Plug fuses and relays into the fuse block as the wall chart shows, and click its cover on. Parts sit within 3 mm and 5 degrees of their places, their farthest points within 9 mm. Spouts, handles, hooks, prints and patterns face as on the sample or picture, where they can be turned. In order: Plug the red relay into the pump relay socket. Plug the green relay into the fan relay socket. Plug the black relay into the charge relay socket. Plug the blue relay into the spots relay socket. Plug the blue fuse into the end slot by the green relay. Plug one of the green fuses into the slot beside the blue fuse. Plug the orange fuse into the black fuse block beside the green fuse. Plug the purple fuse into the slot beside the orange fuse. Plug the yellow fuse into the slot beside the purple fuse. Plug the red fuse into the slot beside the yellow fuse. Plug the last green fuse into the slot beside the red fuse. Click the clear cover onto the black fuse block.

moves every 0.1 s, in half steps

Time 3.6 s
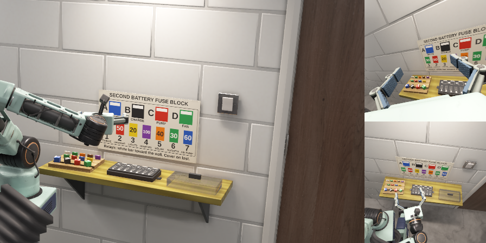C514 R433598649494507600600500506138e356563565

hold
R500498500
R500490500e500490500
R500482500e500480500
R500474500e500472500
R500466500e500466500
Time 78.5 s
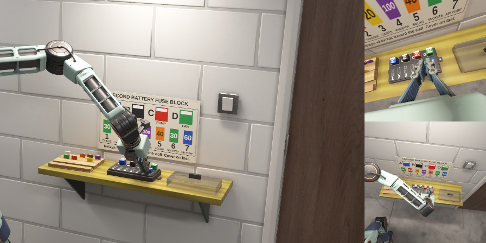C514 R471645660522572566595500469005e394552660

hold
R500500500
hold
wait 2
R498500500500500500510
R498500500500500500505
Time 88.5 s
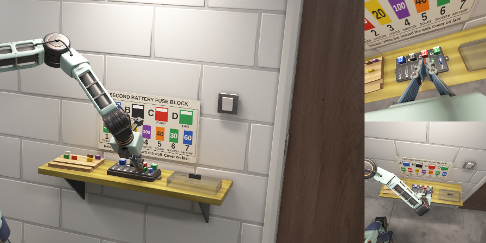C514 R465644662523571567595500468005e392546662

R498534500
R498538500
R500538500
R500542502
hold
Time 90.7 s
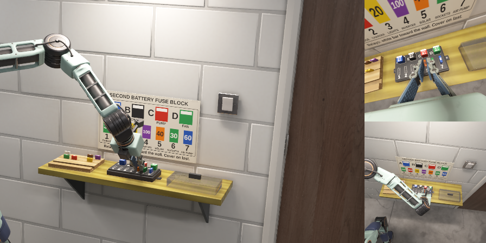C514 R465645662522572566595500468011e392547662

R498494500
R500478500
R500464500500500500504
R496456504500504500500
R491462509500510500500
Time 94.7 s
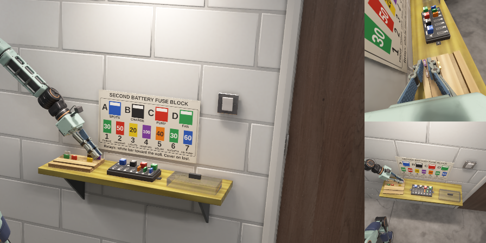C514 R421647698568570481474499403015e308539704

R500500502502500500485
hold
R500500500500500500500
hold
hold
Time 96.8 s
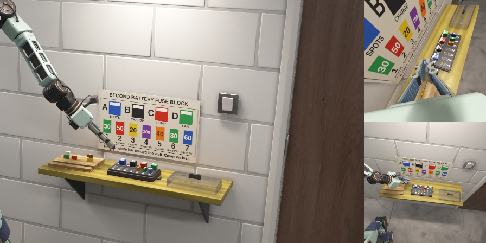C514 R436633685567571523533499406005e333518694

R535500472500462500500e589502473
R535500472500462500500
R535500470500460500500
R533500469500462500500
R533500469502462500500
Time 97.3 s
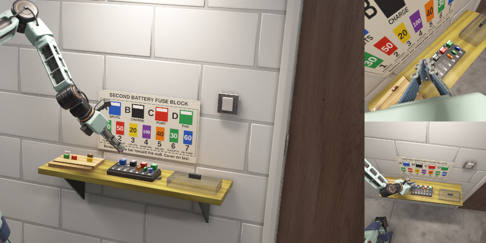C514 R446633677554571545565499424005e357521685

R535500470502462500500
R533500469500462500500
R533498469500462500500
R533500469500462500500
R533500471500464500500
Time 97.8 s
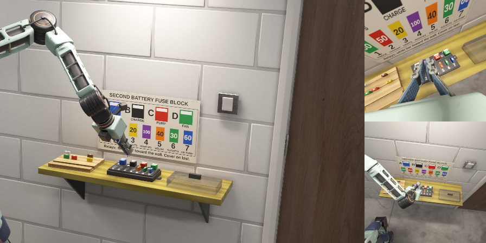C514 R455633668534571561588500452005e377529673

R529502475500470500500
R520508478500476500500
R516518484500482498500
R509526493500490498500
R504532498
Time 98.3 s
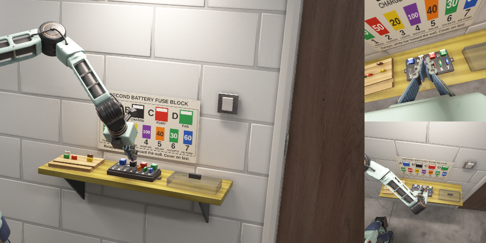C514 R459637664522571566595500469005e388537664

R502532500
R500528500500500500500
R500516500
hold
hold
hold
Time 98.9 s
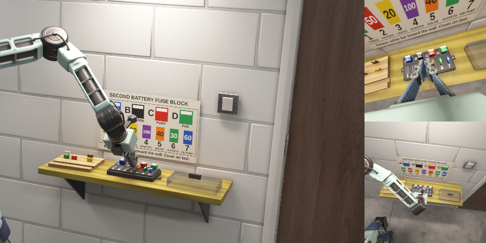C514 R459642664522571566595499469005e389541664

R500502500
R498504500
R498506500
R500506500500500502500
R502506500
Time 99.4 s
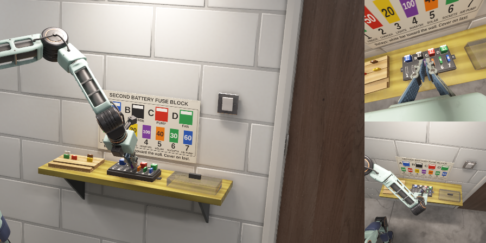C514 R459643664522572566595500469005e389542664

R498508500
R500510500
R500516500
R500524500
R498534500
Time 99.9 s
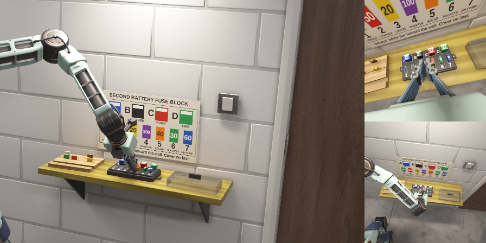C514 R459645664522570567595500469005e390543663

R500538500
R500536500
R500540500
hold
R500528502
R500514502
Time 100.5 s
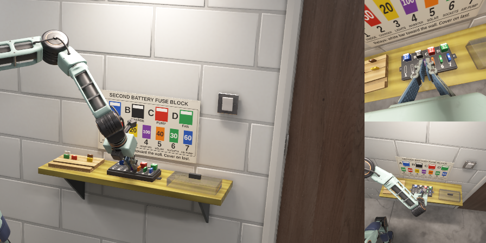C514 R459646664522570568595500469005e391544663

R500504502
R500496500
hold
hold
R500496500500500500510
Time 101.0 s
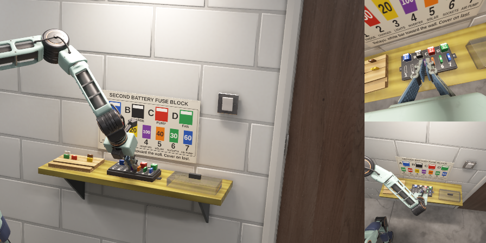C514 R459646664522572566595500469005e390543663

R500496500500500500505
hold
R498500500
R498498500
R500486500
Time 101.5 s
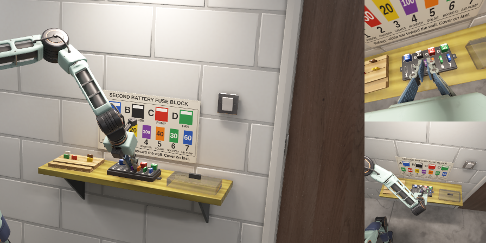C514 R459645664522572566595500469011e390542663

R500472500500500500510
R498460502500502500500
R493458505500506500500
R485470510500516500500
R474488515500526500500e458468540
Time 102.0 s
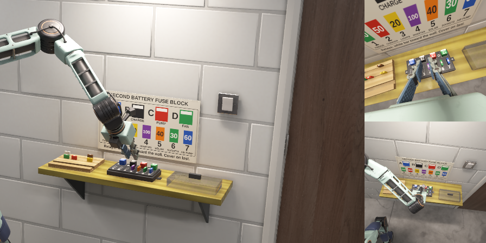C514 R458636665525571565594500465021e385534666

R466498520500532500500
R463500522500536500500
R461500524500538500500
R461500522500536500500
R461502524500536500500
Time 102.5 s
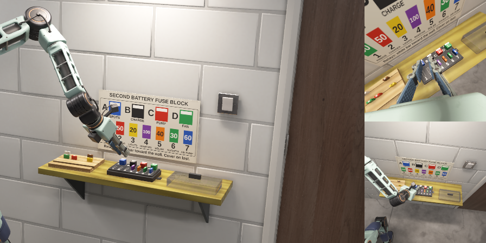C514 R448635671546571553575500434021e369525679

R463500522500536500500
R463500522498536500500
R461500522498538500500
R459500522500538500500
R459502522500538500500
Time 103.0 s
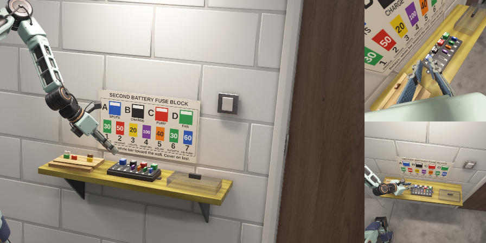C514 R437635677562571533548500412021e348519689

R461502522500536500500
R461500524500536500500
R461500522500538500500
R461500522500538500500
R461500522498536500500
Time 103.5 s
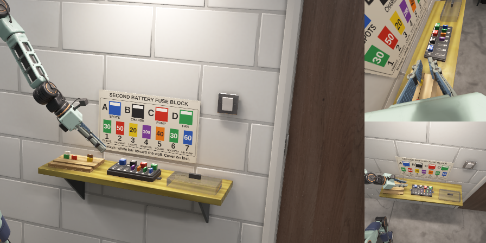C514 R427635683569571512517500402021e324518695

R461500522498536500500
R459502522500538500500
R462504520500536500500
R466512517500530500500
R472522513500524500500
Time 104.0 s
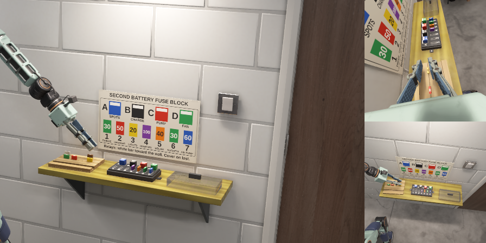C514 R416636689569571487481500402021e303526699

R485530506500516500500
R496532504
R500522500
hold
hold
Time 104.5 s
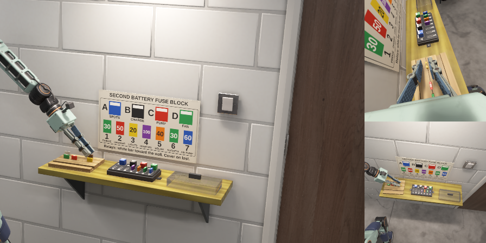C514 R414642690568571482474500403021e301533701

R500500500
R500502500
R500510500
R500518500
R500524500
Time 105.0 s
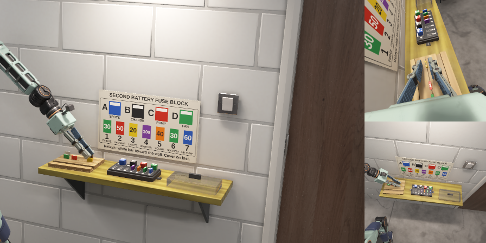C514 R414645690568571482474500403021e301535702

R500522500
R500514500
hold
hold
R500500500498502500479
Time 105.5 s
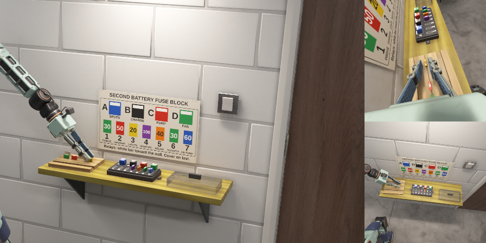C514 R414647690568571482474500403021e302538703

hold
R500500500500500500500
hold
hold
hold
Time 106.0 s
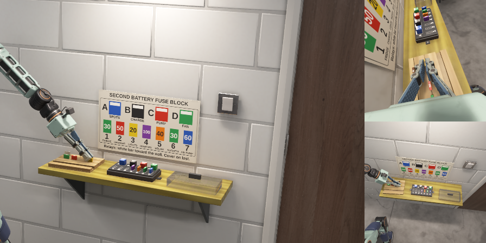C514 R414647690568571481474500404005e302538703

hold
hold
R500486500
R500470500
R500448500
R504434498500496498500
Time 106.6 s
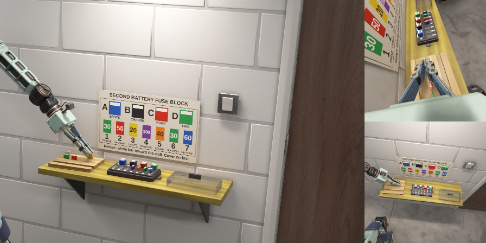C514 R414641690568571481474500403005e301532701

R517446492500484500500
R530468485500470500500
R538486480500464500500
R536496480500462500500
R536500480500462500500e584468485
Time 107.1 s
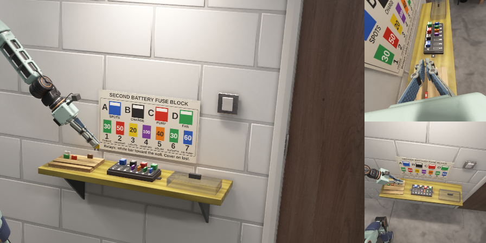C514 R421633686571571500500499400005e313519696

R536500480500462500500e590472481
R536498480500462500500e593480478
R536498480500460500500
R534500480500460500500
R534500480502462500500
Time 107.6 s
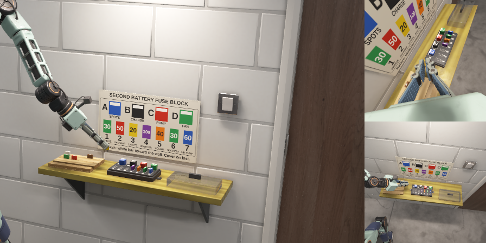C514 R431633680566571525536499407005e337515690

R534500480502462500500
R536500480500460502500
R537500478500462502500
R535500478500462500500
R535500478500462500500
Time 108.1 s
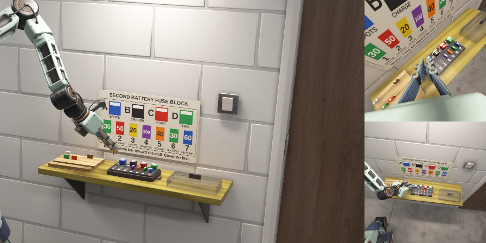C514 R441633674552571547567499426005e360518682

R534500480500462500500
R534500480500462500500
R534500480500462500500
R532500479500464500500
R528502481500468500500
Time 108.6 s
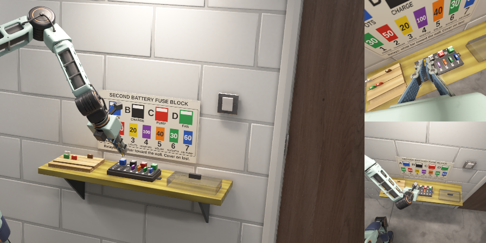C514 R450633668532572562589500455005e378526671

R522508484502476500500
R515518490500482498500
R509528495500490498500
R504532498
R502532500500500500500
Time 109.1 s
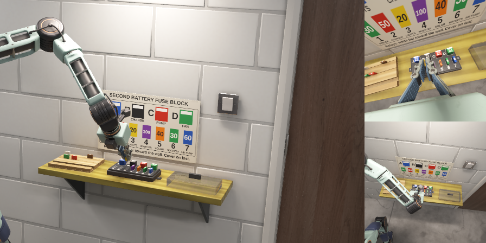C514 R454638666522571567595500469005e386534665

R500528498
R500516500
hold
hold
hold
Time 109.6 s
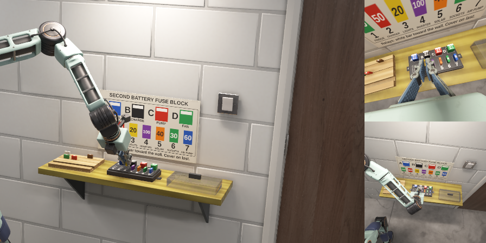C514 R454642666522571566595500468005e387537665

R498502500
R498504500
R500506500
R500506500
R500506500
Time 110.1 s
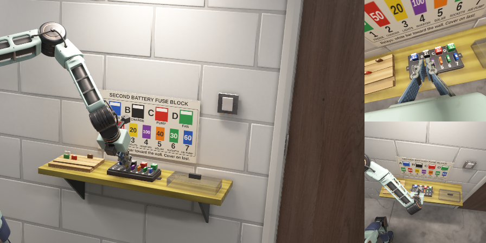C514 R454643666523571566595499468005e387538665

R500508500
R500512500
R500520500
R500526500
R500530500
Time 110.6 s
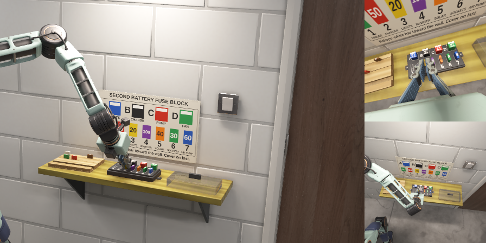C514 R454646666523571567595499469005e388539665

R500532500498500502500
R500534500
R500540502
hold
R500528502
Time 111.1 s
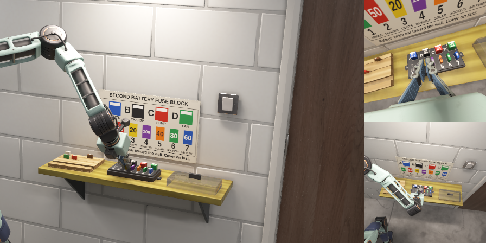C514 R454646666522570568595499469005e389540664

R500514502
R500504502
R500496502
R500494500
hold
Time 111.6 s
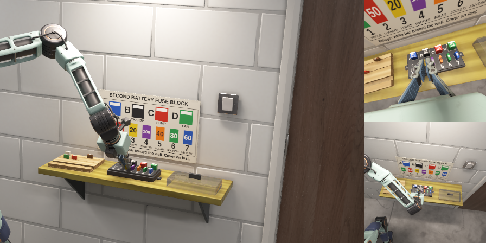C514 R454646666522572566595500469005e388539665

hold
R500500500
hold
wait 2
R498500500500500500510
R498500500500500500505
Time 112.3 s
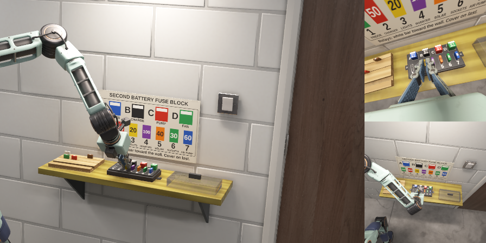C514 R454645666522572566595500469009e388539665

hold
hold
R500494500
R500478500
R500464500500500500504
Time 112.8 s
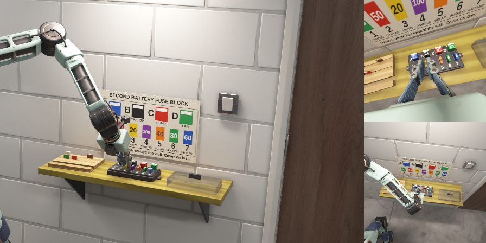C514 R454642666522572566595500468011e387537665

R496456502500504500500
R487462509500510500500
R476476516500520500500
R466492520500528500500
R457498522500532500500
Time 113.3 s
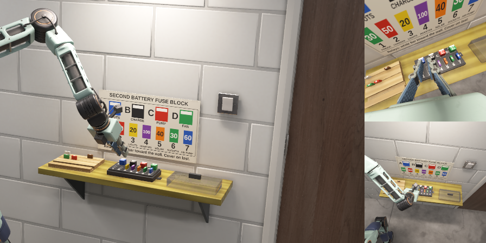C514 R447635669534571561588500452015e379527670

R453500523500534500500
R453500525500536500500
R453500525500538500500
R453502523500538500500
R453502523500536500500
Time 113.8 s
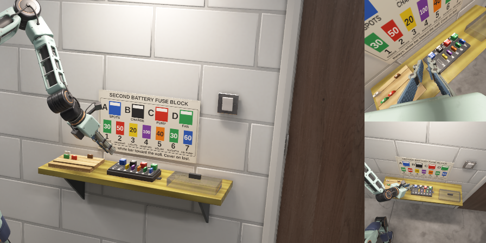C514 R434635676553571546566499425015e360518681

R453500525500536500500
R453500525500536500500
R453500525500538500500
R453500523500538500500
R453500523500538500500
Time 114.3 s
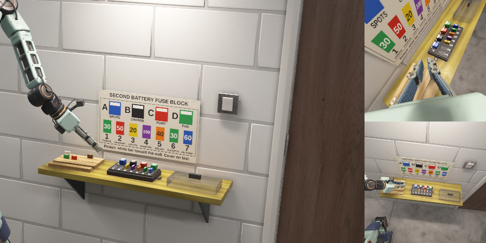C514 R423635682565571528540500408015e336513690

R453500525500538500500
R453500523500536500500
R453500523500536500500
R453502523498538500500
R451502523498538500500
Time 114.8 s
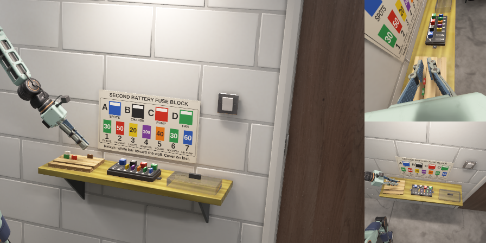C514 R409635689570571501502499400015e306517695

R451500523500538500500
R453504521500536498500
R462516518500528498500
R472526513500520500500
R485534506500512502500
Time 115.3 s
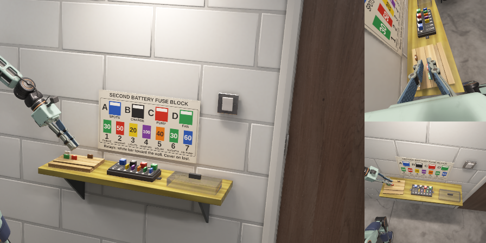C514 R398639694569571483475500403015e282534696

R496530502
R500516498
R500504498500500500500
hold
hold
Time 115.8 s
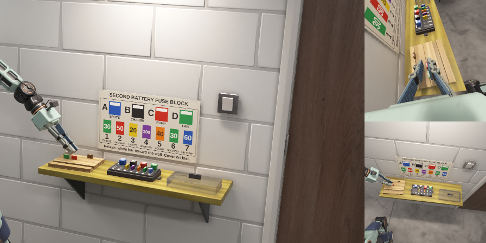C514 R398642694568571482474500403015e282537697

R500510500
R500520498
R500524498
R500522500
R500512502
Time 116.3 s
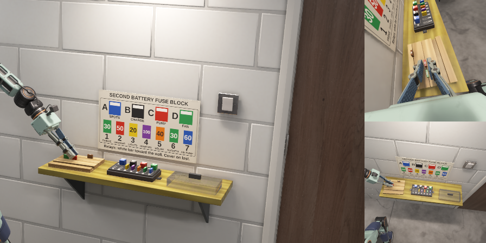C514 R398647694568571482474500403015e283541699

hold
R500500500
R500500500500500500485
hold
hold
hold
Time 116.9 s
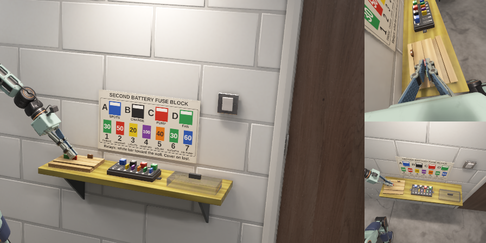C514 R398647694568571482474500403006e283541699

hold
hold
hold
hold
R500486500
R500470500
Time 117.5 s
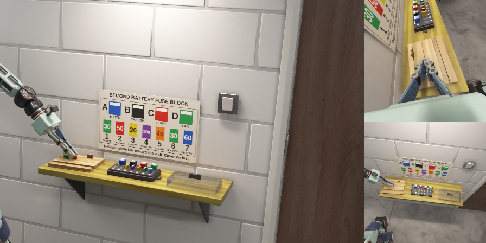C514 R398646694568571482474500403005e283540698

R500448500
R504434498498496500500
R521444490498484500500
R538468482500470500500
R545486477500464498500
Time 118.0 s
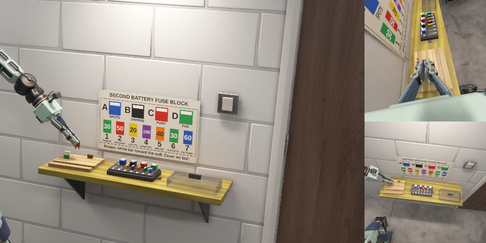C514 R402633692570571490486499401005e288524694

R545496477500462498500
R545500479500462500500e618444488
R547500479500462502500e627448481
R547498477500460502500
R543498478502462500500
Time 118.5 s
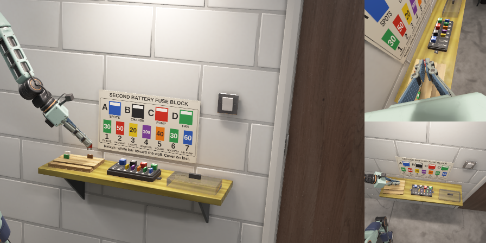C514 R415633686569571515523499403005e319511691

R543498478502462500500
R545500479500462500500
R545500479500462500500
R545500479500462502500
R543500476500462502500
